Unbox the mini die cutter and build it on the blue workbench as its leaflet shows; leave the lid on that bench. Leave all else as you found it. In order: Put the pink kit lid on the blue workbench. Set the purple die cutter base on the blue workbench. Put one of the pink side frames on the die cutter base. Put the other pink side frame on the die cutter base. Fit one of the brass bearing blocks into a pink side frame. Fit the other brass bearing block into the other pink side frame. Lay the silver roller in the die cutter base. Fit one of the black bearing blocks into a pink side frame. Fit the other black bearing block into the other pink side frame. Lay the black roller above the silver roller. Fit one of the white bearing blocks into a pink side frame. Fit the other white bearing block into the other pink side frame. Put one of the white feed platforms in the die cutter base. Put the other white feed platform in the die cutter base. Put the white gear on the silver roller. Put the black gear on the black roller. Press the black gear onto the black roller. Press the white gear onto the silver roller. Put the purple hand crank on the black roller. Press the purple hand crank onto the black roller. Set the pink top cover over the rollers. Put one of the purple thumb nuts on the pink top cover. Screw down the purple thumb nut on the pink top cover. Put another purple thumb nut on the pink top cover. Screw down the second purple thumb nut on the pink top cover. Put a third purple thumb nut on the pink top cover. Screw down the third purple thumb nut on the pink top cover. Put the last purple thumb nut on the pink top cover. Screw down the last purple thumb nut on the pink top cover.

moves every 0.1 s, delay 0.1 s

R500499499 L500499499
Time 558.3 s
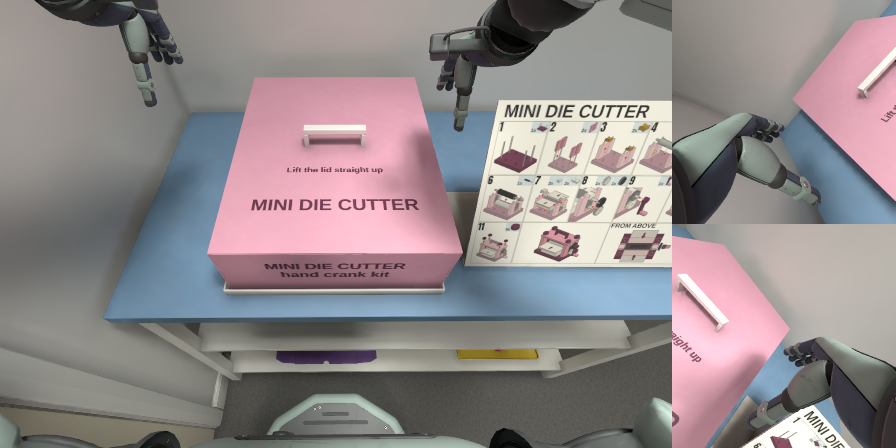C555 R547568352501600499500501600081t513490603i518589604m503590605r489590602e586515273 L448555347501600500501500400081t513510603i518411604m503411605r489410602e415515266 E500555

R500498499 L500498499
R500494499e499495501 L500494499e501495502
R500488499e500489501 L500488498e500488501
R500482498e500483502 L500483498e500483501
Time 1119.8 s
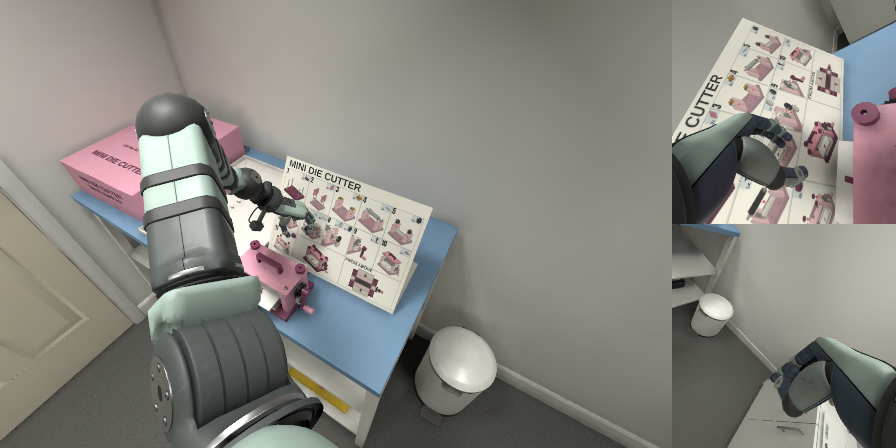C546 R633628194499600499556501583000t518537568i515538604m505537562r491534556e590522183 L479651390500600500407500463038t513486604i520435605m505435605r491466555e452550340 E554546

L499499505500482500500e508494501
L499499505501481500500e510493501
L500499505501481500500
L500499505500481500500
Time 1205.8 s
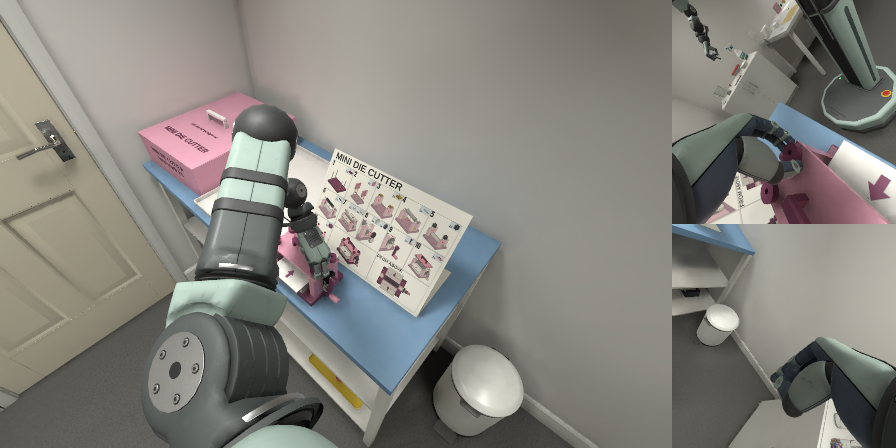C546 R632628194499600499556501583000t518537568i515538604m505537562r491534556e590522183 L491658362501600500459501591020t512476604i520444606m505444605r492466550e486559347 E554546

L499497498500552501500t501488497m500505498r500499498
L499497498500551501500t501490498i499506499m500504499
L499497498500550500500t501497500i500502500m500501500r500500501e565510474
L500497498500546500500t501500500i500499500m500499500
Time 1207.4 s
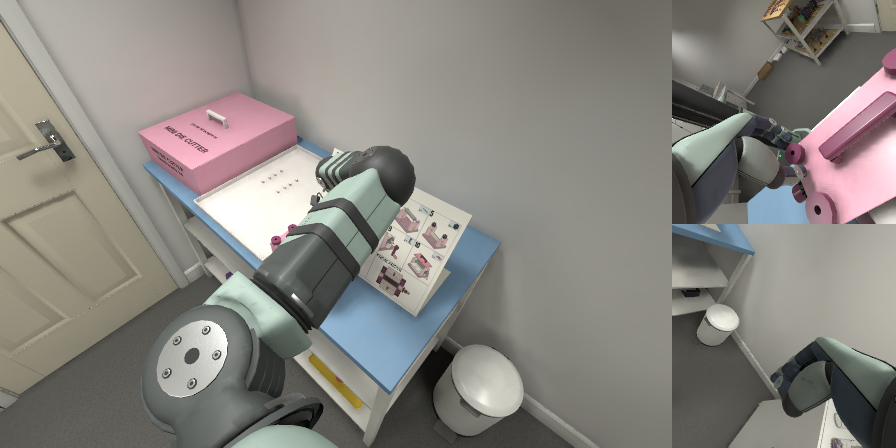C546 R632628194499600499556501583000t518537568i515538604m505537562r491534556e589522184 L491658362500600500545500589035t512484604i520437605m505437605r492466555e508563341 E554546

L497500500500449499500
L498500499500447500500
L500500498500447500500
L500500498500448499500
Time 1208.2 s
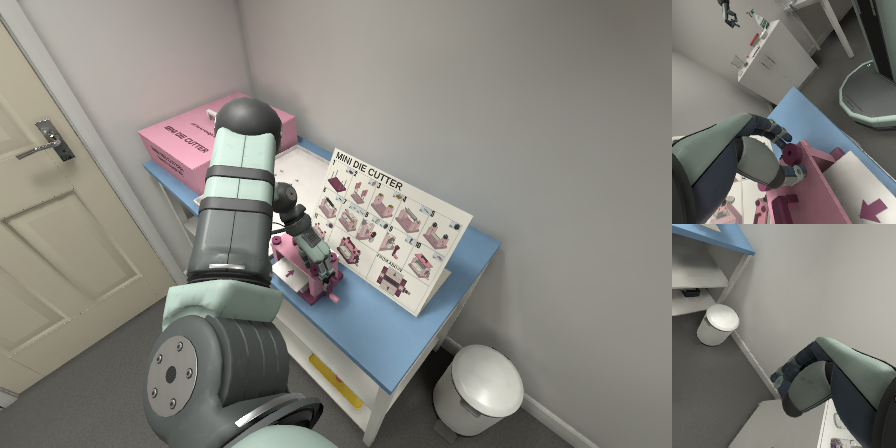C546 R633627194499600499556501583000t518537568i515538604m505537562r491534556e590522183 L491658362501600500411501546035t512484604i520437605m505437605r492466555e470551345 E554546

L500499499500448500500t500496500i500503500m500503500e480484492
L500500499500449500500t500495500i500504500m500505500
L500500500501450500500t500495500i500504500m500505500
L499499500501451500500t500496500i500504500m500505500
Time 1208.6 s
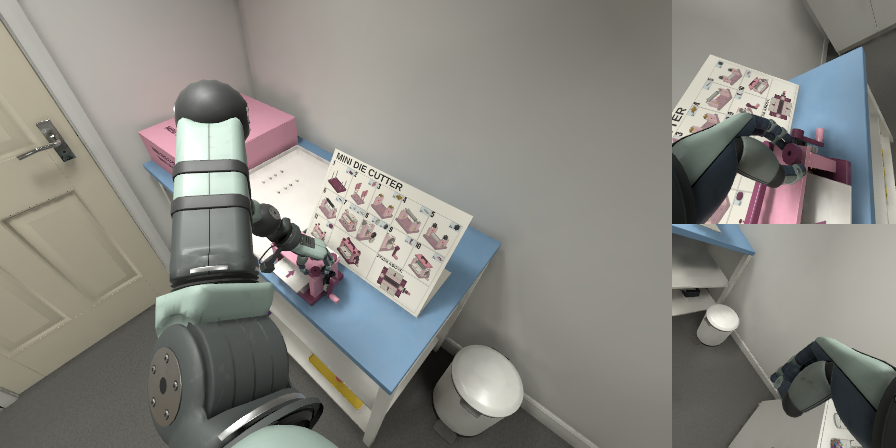C546 R633628194499600499556501583000t518537568i515538604m505537562r491534556e590523183 L491659363501600499404500471028t512481604i519440605m505441605r492466555e463545342 E554546

L499499500501461500500t500496500i500504500m500505500
L500499500501478500500t500496500i500504500m500505500
L499499500500502500500t500501500i500504500m500500499
L499499500500527500500t501497499i500501500m500502499
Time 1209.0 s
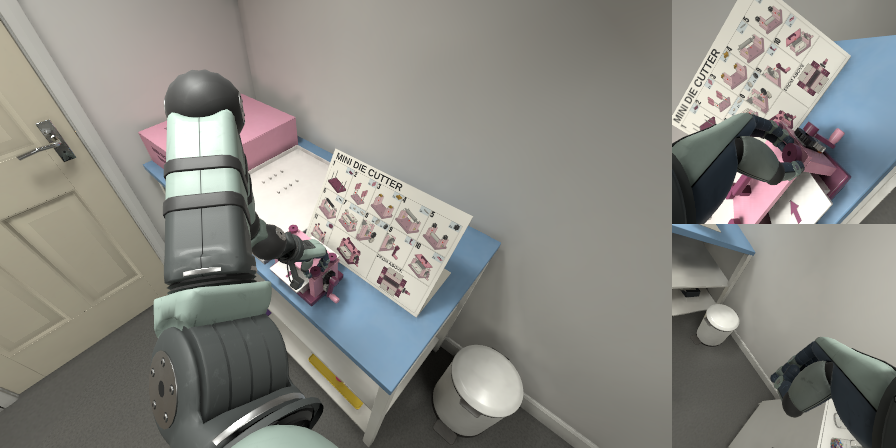C546 R633628194499600499556501583000t518537568i515538604m505537562r491534556e590523184 L491658363500600500427501432022t512478605i520444605m505444606r492466555e463544341 E554546

L498500500500543500500t501491497i500502499m500504498r500499498
L498500500501549500500t501486496i500503499m500506498r500500497
L499499500501551500500t499487497i499504499m500506498
L500499499500553500500i499505499m500507498r500500498
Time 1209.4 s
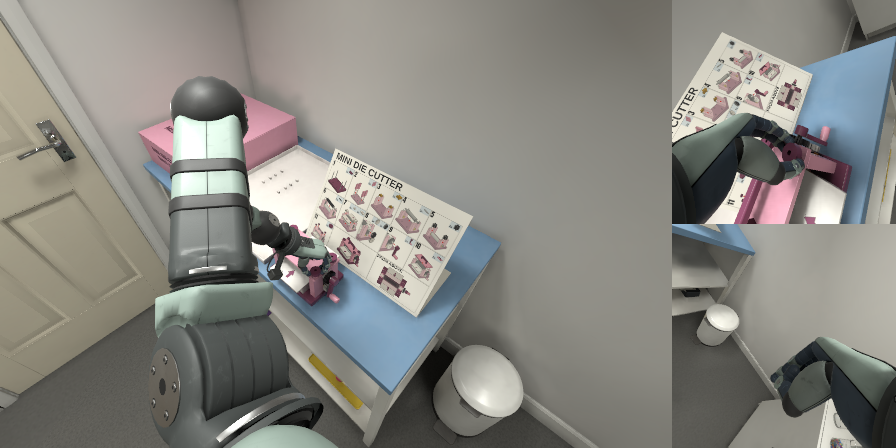C546 R633628194500600499556501583000t518537568i515538604m505537562r491534556e591523183 L491659363501600501401501487020t514476604i520444605m505444605r492466553e466548343 E554546

L500499499500553500500r500500498
L500499499500553500500t498489497r500500498
L500498499500553501500
L500498499500552501500r500500498
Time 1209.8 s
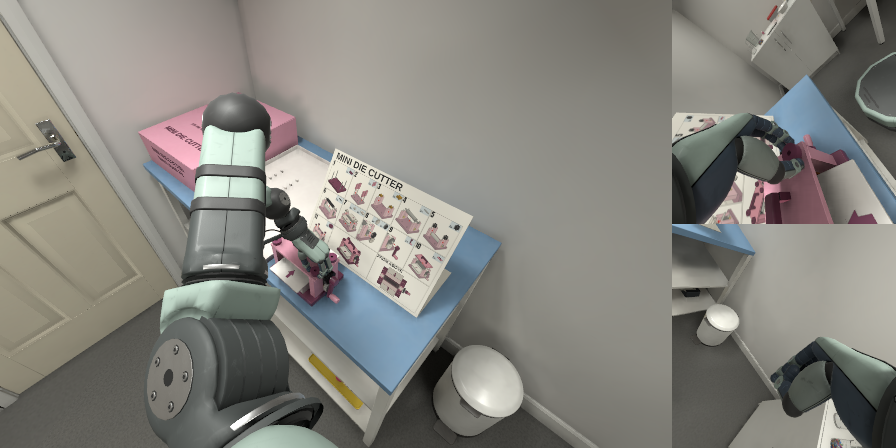C546 R633628194499600499556501583000t518537568i515538604m505537562r491534556e590523183 L491659362501600500421501561019t514476604i519444605m505444605r492466551e475555346 E554546

L500498499500552501500
L500498499500552500500
L500498498500552500500r500499498
L500497498500552501500
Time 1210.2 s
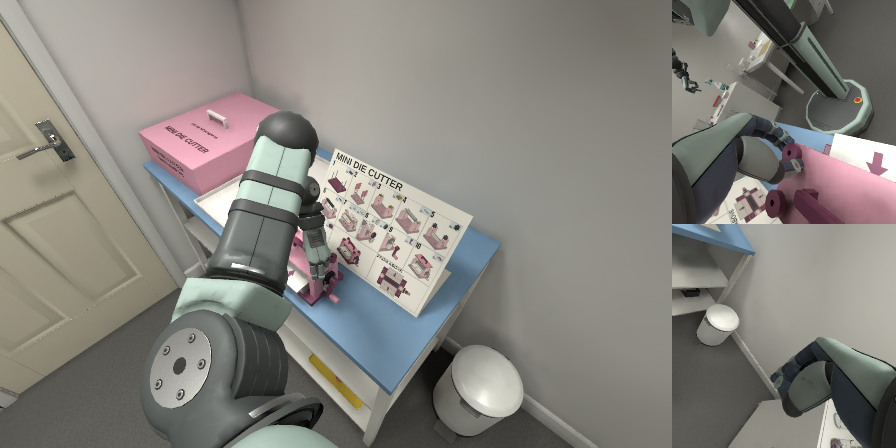C546 R632628194499600499556501583000t518537568i515538604m505537562r491534556e590522183 L491659362501600499487501599020t514476604i520444605m505444605r492466549e494561346 E554546

L500497498501551501500t499494499i500502500m500504499r500500499
L501497498501549500500t500499500i500499500m500499500r500501501e566512469
L501497498500539500500t500501500
L500497499500523500500i500499500m500499500
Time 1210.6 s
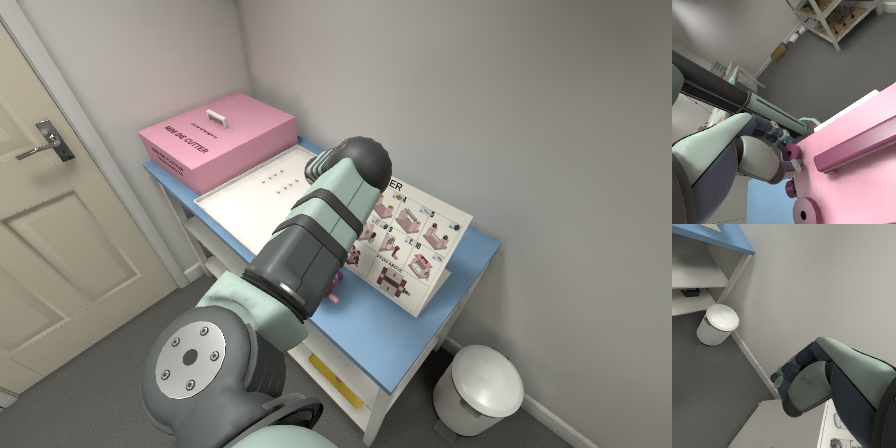C546 R632628194499600499556501583000t518537568i515538604m505537562r491534556e589522183 L491659362500600499557500582022t514478605i520443606m506443606r492466548e519566334 E554546

L499498499500499500500t499500500m500499500e500505501
L497500500500474500500t500501500i500499500m500498500
L496502501500457499500t500505500i500495500m500495500r500500501
L496501501500449499500t500506500m500495500r500500503
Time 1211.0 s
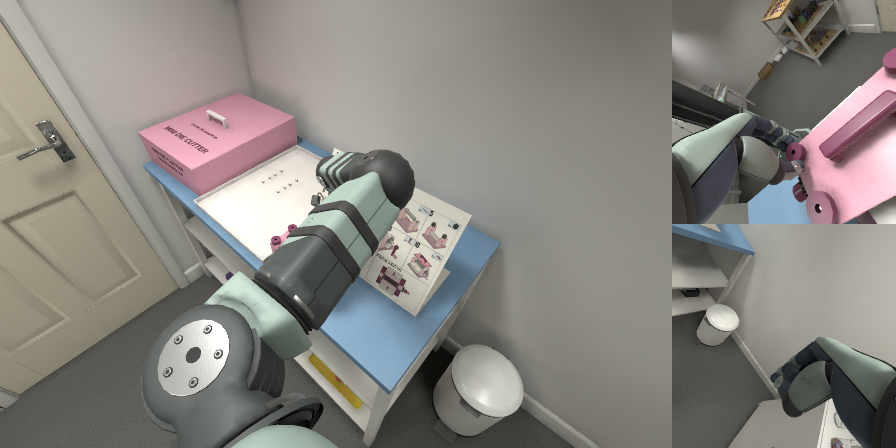C546 R632628194499600499556501583000t518537568i515538604m505537562r491534556e589522184 L490658362500600499546501589025t513480605i520442606m506442606r492466549e508565341 E554546

L498500499500447499500r500500504
L499500498500447499500t499502500r500500504e440486513
L500500498500447500500r500500504
L501499498500448500500
